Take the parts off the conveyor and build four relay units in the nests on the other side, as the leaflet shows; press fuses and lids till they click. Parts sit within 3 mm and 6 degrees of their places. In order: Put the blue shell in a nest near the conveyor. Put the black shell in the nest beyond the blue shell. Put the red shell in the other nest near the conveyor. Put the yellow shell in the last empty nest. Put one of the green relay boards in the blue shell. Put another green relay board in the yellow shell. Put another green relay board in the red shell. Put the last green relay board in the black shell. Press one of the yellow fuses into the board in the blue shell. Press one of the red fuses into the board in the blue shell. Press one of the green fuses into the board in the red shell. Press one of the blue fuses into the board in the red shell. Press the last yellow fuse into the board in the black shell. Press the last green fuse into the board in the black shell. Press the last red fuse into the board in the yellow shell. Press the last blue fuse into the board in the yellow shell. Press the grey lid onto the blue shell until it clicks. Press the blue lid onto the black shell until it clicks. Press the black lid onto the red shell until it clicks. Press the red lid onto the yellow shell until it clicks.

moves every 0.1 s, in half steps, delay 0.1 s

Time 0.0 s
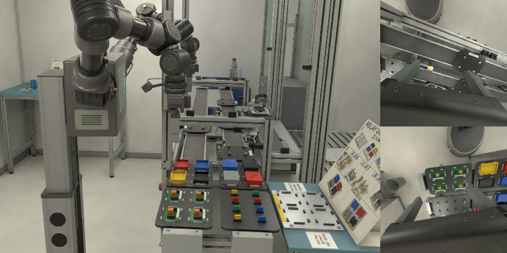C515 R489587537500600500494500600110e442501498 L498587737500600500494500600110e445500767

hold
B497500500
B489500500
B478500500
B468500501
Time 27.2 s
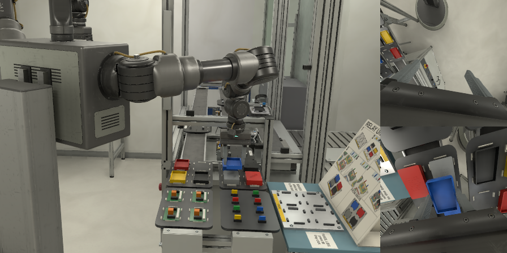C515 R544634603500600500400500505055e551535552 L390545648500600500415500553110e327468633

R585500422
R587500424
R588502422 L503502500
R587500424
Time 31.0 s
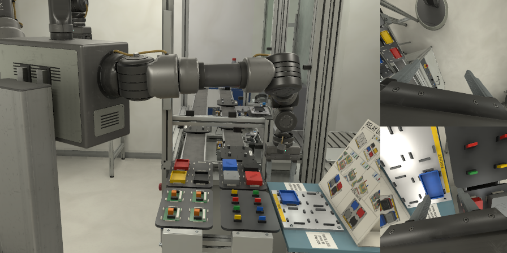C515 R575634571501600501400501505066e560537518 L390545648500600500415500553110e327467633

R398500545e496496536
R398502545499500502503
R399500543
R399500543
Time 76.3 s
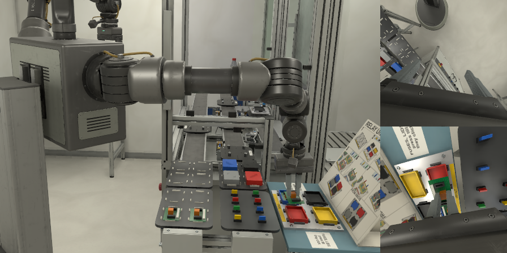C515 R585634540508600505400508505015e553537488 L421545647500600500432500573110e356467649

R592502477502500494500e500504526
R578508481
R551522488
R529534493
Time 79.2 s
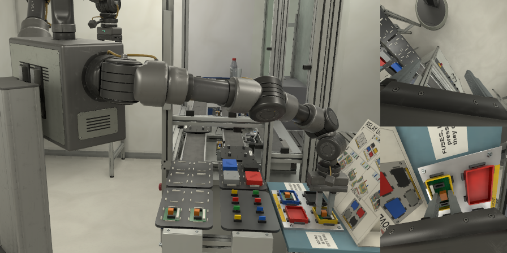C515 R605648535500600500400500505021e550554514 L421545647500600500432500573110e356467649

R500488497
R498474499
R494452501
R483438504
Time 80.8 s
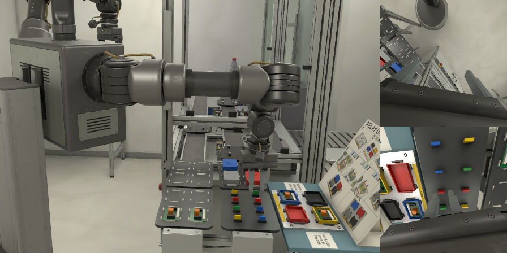C515 R551634547501600500400501490027e553540492 L421545647500600500432500573110e356467649

R394502524499490502500e499498554
R396500525502492501500e498488566
R399500525502492501500e494492573
R404500522499492502503
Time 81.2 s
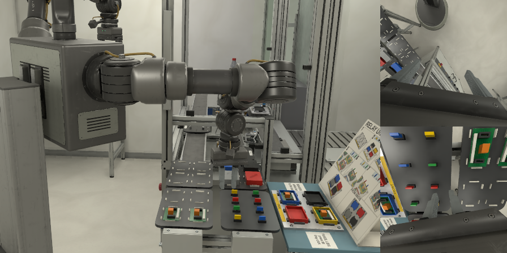C515 R529634552501600500401501484027e553540503 L421545647500600500432500573110e356467649

R412500518499492502500
R428500515500494500500
R442500514500496500500e485494563
R457500511500496503500e485478550
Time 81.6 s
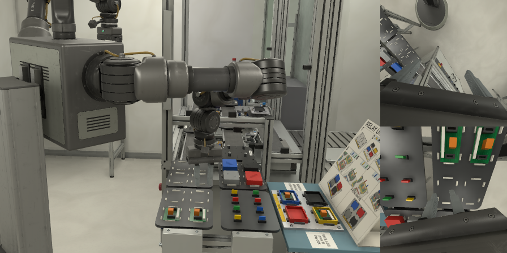C515 R509634556501600500402501478030e549540522 L421545647500600500432500573110e356467649

R471500507
R482500503500498500500
R490498502
R497500500
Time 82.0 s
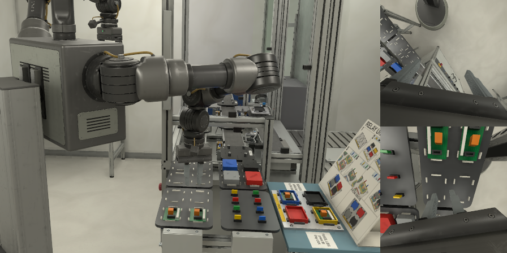C515 R503634558500600500403500476030e547538527 L421545647500600500432500573110e356467649

hold
hold
B500500499
B500500490
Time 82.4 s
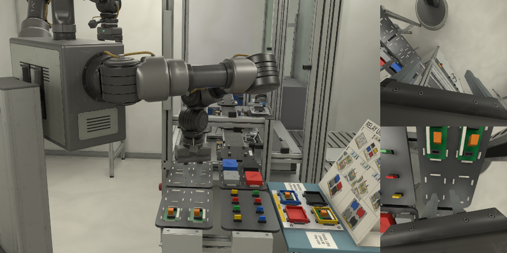C515 R503634558500600500403500476030e547538527 L421545647500600500432500573110e356467649

B500500473
B500500455
R504500495 L507498495 B500500443
B500500437
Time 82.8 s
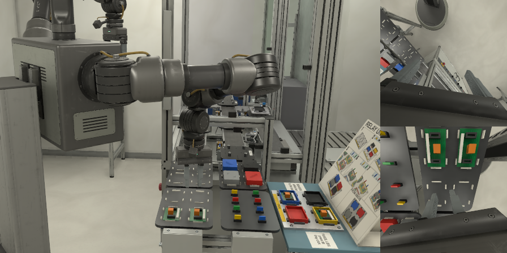C515 R504634551500600500401500483030e547538517 L428545646500600500438500578110e365467652

B500500440
R498500499 B500500448
B500500462
B500500481
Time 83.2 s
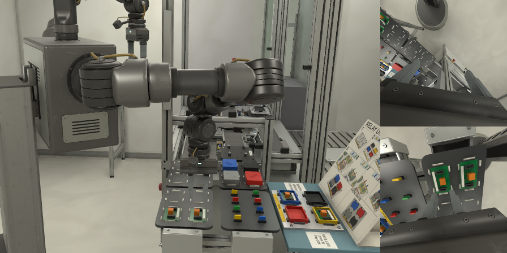C515 R507634531500600500400500501030e542538491 L450545638500600500452500588110e387467657

L495502506
R499500504
hold
hold
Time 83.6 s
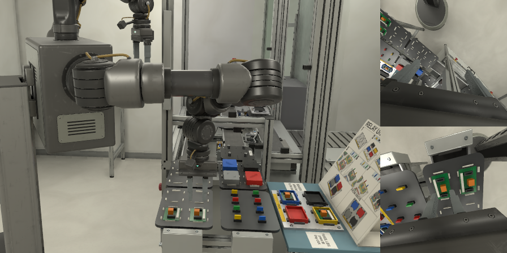C515 R506634528500600500400500504030e541538487 L453545637500600500455500589110e392467657

hold
R500506497
R498512496
R498518496
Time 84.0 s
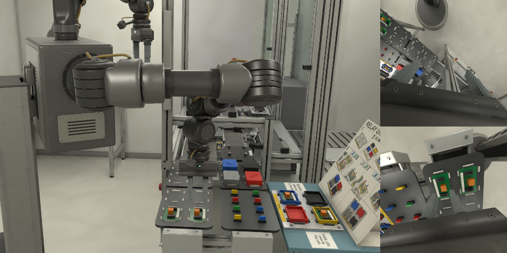C515 R507635528500600500400500504030e541539487 L453545637500600500455500589110e391467657

R500520497500502500500
R500518497
R500512497
hold
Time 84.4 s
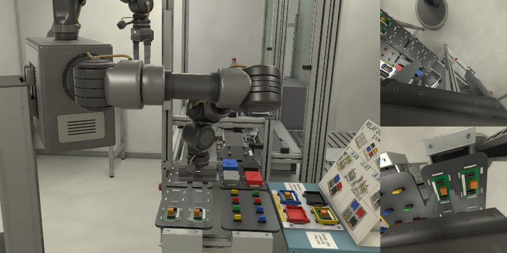C515 R506639528500600500400500505030e541542486 L453545638500600500455500589110e391467657

hold
hold
R499510502
R500520500
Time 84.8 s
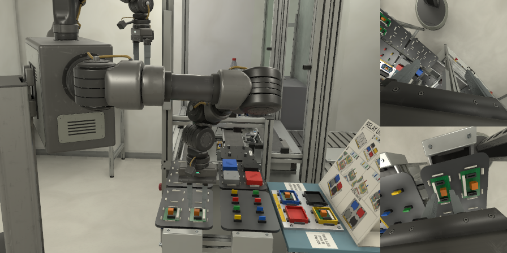C515 R506639528500600500400500505030e541543486 L453545637500600500455500589110e391467657

R500524500
R502520501
R500512500
R500504500
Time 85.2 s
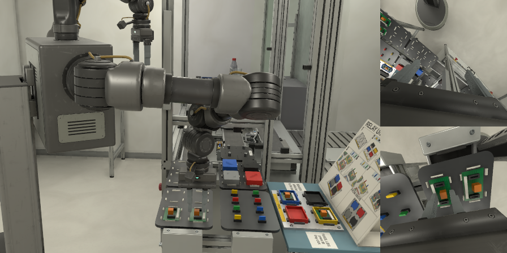C515 R506644528500600500400500505030e541547486 L453545637500600500455500589110e391467657

hold
R500500500500500500470
hold
hold
hold
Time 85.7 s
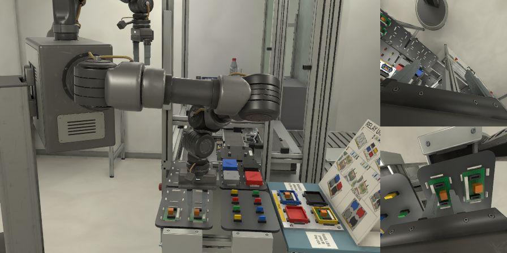C515 R506644528500600500400500505023e541547486 L453545637500600500455500589110e391467657

hold
hold
R500498500
R500488500
R503474500
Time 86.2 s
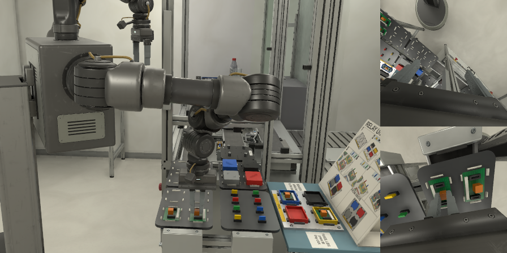C515 R506644528500600500400500505015e541547486 L453545637500600500455500589110e391467657

R520456501
R543446505
R576462509501500498500e501458464
R602486509504500495500e499478460
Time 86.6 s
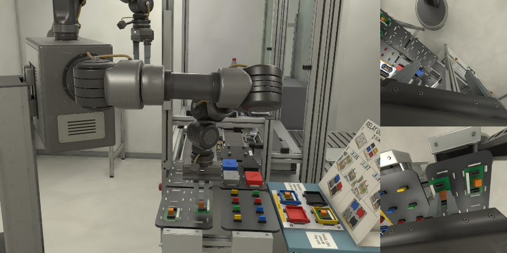C515 R511636528500600500400500505015e541540483 L453545637500600500455500589110e391467657

R616498511504500495500e500486466
R618500512502500494500
R616502511504500493500
R613502511504500493500
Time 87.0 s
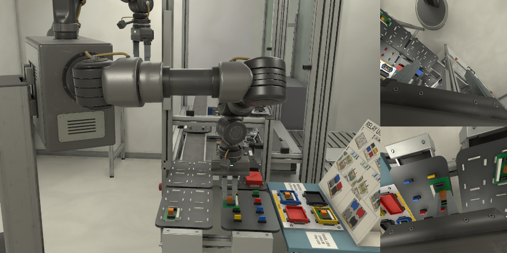C515 R534634531503600502400503505015e541536477 L453545637500600500455500589110e391467657

R615500512504500493500
R612500512504500493500
R612500512502500494500e500500531
R608502511502500494500e501500537
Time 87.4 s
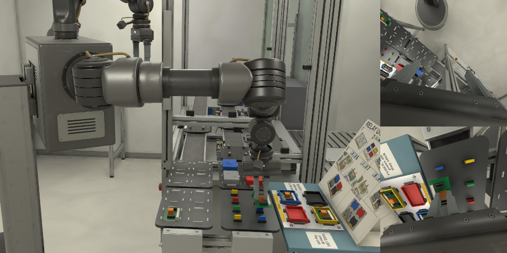C515 R558634533507600504400507505015e541537477 L453545637500600500455500589110e391467657

R598504511502500494500
R580510510502500494500
R555524506
R530534504
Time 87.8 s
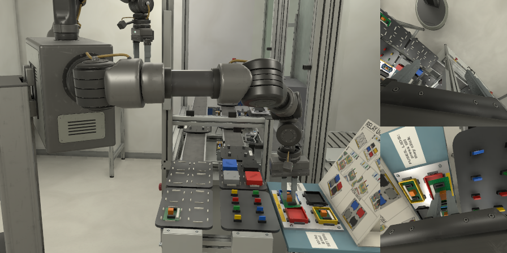C515 R579635535510599506401509505015e541539486 L453545637500600500455500589110e391467657

R512530502
R502520501
R500510500
hold
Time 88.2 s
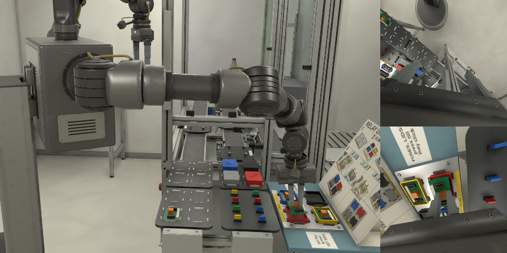C515 R584641536511599506401510505015e541543490 L453545637500600500455500589110e391467657

hold
R498506499
R498510499
R500512500
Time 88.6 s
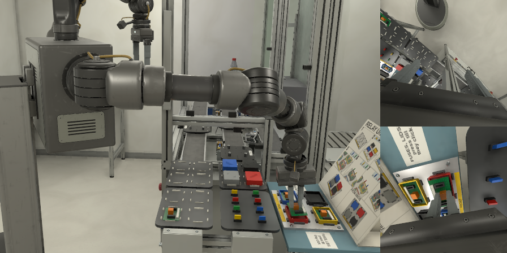C515 R583643536511599506401510505015e541545490 L453545637500600500455500589110e391467657

R500508500501500498500
R497508497
R494506495500500500500
R495506496497500503500
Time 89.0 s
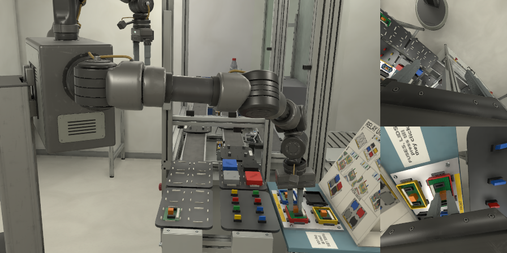C515 R583644535511599507401511505015e541546489 L453545637500600500455500589110e391467657

R498510499495500509500
R503516503493500515500
R505518504490500518500
R503510505491500511500
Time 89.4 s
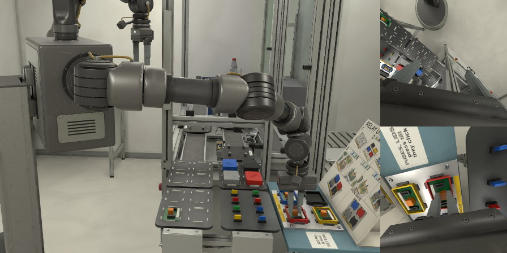C515 R583647535503600502400503505015e540548495 L453545637500600500455500589110e391467657

hold
R500506497500500500500
hold
R500506497500500500510
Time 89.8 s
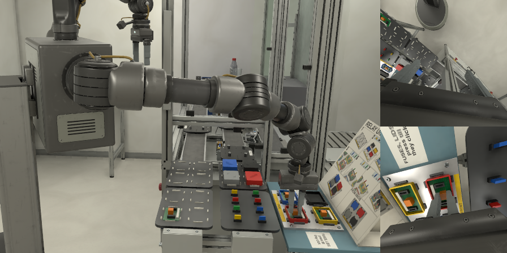C515 R583647536500600500400500505015e538550503 L453545637500600500455500589110e391467657

R501506498500500500506
hold
R500504500
R498500499
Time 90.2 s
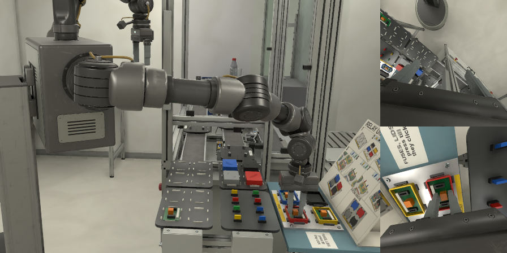C515 R583648536500600500400500505021e538551503 L453545638500600500455500589110e391467657

R498488499
R498472499
R490448500
R478434498
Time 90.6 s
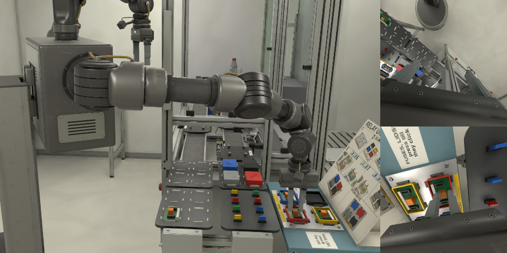C515 R583642536500600500400500505021e539546499 L453545637500600500455500589110e391467657

R444446495e512444442
R407470493499500502503e510458428 Le500500500
R391488493e505480434
R386500491500500500504e504492441
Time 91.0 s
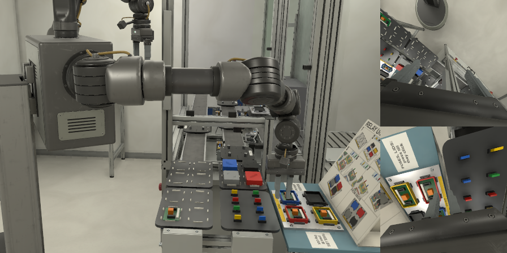C515 R569635535500600500400500505023e541538489 L453545637500600500455500589110e392466658

R389496493
R386502494500500503500
R384502492
R384502492
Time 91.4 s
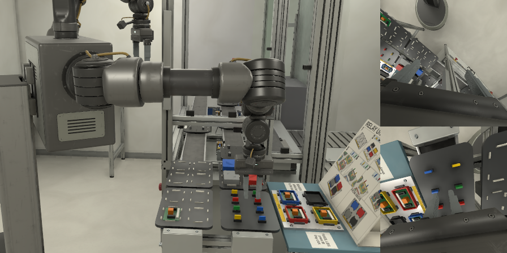C515 R545634533501600500400501505025e541537479 L453545637500600500455500589110e392467658

R386502491e501504506 Le500502500
R386502494499500502503
R389500493
R389500493499500502504
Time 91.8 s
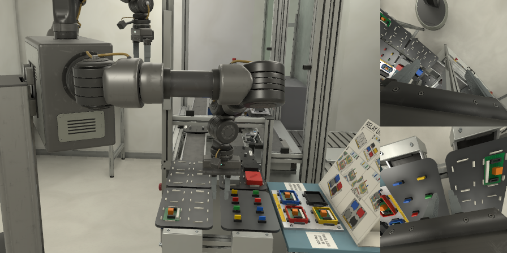C515 R521634531501600500400501505027e541538480 L453545637500600500455500589110e392467658

R390502495
R391502493e493502575 Le500502500
R404502493e491496583
R421504495e488494584
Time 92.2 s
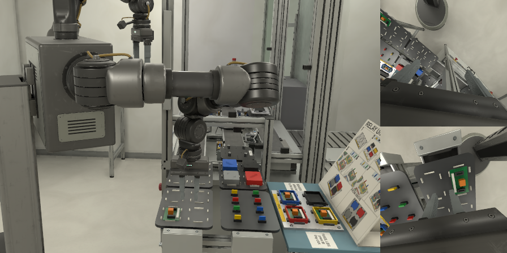C515 R498634529500600500400500505029e540541492 L453545637500600500455500589110e392467658

R440514497e483498574
R460522498e488510552
R481522497
R494518498
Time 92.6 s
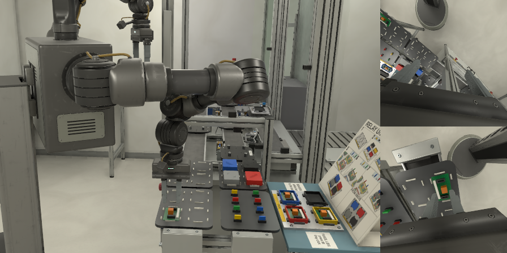C515 R486638529500600500400500505029e537541508 L453545638500600500455500589110e391467657

R501510498
hold
hold
hold
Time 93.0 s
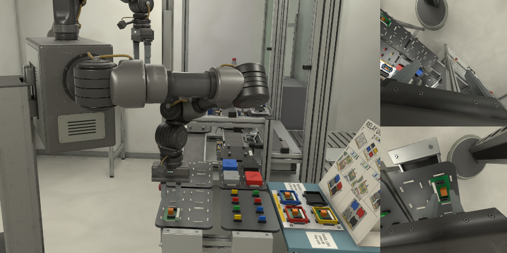C515 R487639528500600500400500505029e537543508 L453545637500600500455500589110e391467657

R500510500
R500520500
R500524497
R501520498
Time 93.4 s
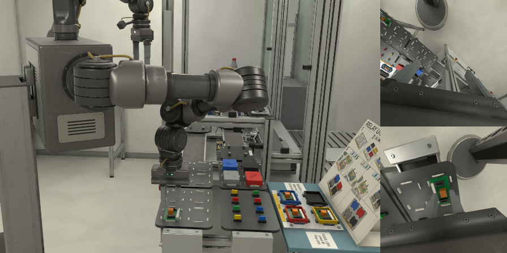C515 R486642529500600500400500505029e537546507 L453545637500600500455500589110e391468657

R500512500
hold
hold
R500500500500500500471
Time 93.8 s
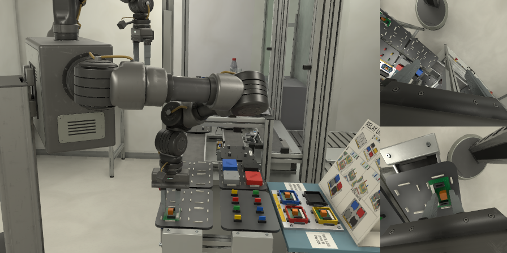C515 R486644529500600500400500505029e537549507 L453545637500600500455500589110e391467657

hold
hold
hold
hold
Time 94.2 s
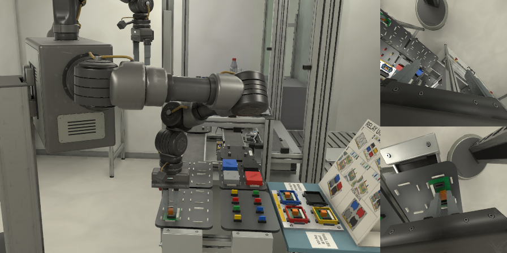C515 R487644529500600500400500505015e537549507 L453545637500600500455500589110e391468657

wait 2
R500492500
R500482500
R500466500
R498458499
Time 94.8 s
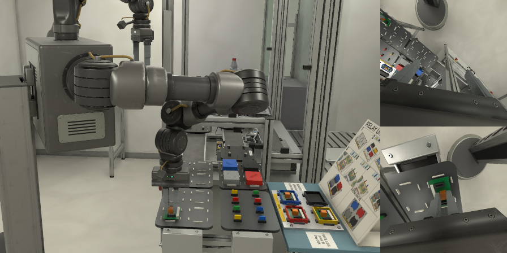C515 R487642529500600500400500505015e537545507 L453545637500600500455500589110e391468657

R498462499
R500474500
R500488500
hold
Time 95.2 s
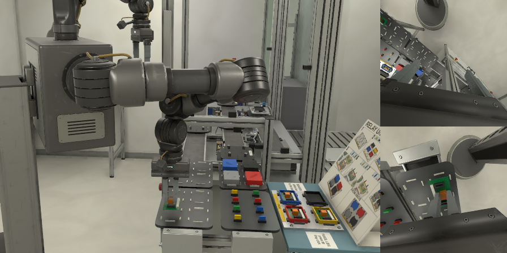C515 R486635528500600500400500505016e537539508 L453545637500600500455500589110e391467657

hold
B500500503
B500500513
B500500527
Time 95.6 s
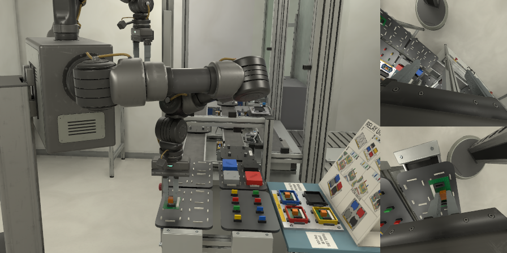C515 R487635529500600500400500505015e537539508 L453545637500600500455500589110e391467657

L496500502 B500500542
R496498505 B500500554
B500500564
L495500503 B500500570
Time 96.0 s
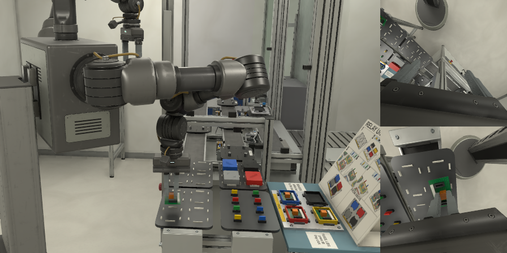C515 R486635540500600500400500491015e539539531 L438545643500600500443500582110e371468654

R500500500 B500500574
B500500573
B500500571
B500500566
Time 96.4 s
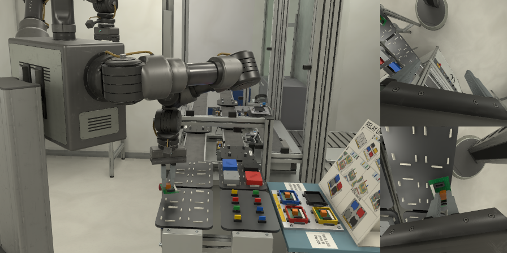C515 R482635557500600500404500472015e537539553 L415545649500600500429500570110e350468647

B500500557
B500500547
L504500498 B500500534
B500500520
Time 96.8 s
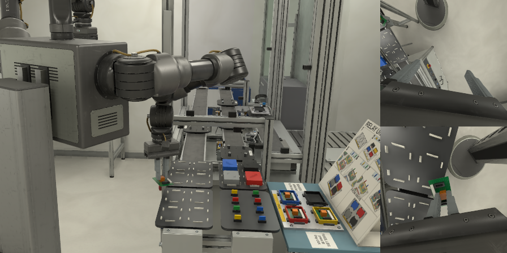C515 R476635570500600500410500456015e530539576 L393545649500600500418500557110e330468636

hold
R504500498502500501500 L506498499
hold
R501500498
